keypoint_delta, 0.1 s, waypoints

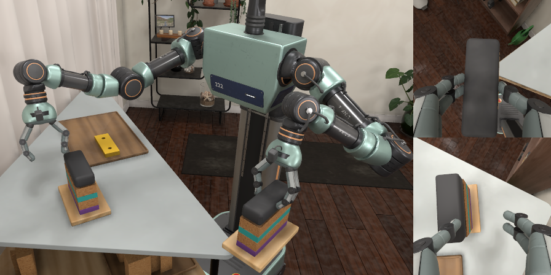R -442 556 871, 17 94 -29, -87 0 -49, 72, tips 0 -45 145, 12 44 146, -12 44 146. L 188 540 688, -22 94 -27, -75 1 66, 51, tips 0 33 144, 12 -35 146, -12 -35 147. Base. Camera 1546, 3 48 87, 100 -5 0

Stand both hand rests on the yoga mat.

R500500500504500501496500497t500500500i500500500m500500500 L500498500511500490490501509t500461484i500534490m500534490 B497498493
